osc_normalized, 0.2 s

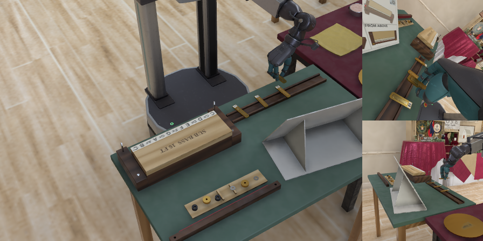R 639 23 115, -1 0 -100, 0 -100 0, 13, tips 15 33 122, 24 61 123, 6 61 123, -8 29 64, -17 31 57. Base. Camera 1743 -938 1334, -64 30 -71, 48 87 -7

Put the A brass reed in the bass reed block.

[-0.018, -0.285, 0.057, 0.000, 0.000, 0.000, 0.99, 0.000, 0.000, 0.000, 0.000, 0.000, 0.000, 0.000, 0.000, 0.000, 0.000, 0.000, 0.000, 0.000, 0.000, 0.000, 0.000, 0.000, 0.000]
